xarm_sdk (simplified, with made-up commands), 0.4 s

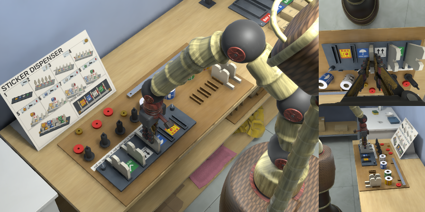R 503 89 100, 7 0 -100, 10 100 0, 11. Base. Camera -102 821 1492, 38 -49 -79, -80 -60 -1
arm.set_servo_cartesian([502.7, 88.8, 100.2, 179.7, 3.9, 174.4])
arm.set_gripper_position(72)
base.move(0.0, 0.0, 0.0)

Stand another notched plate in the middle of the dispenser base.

arm.set_servo_cartesian([508.6, 88.6, 92.3, 179.8, 0.2, 174.3])
arm.set_gripper_position(2)
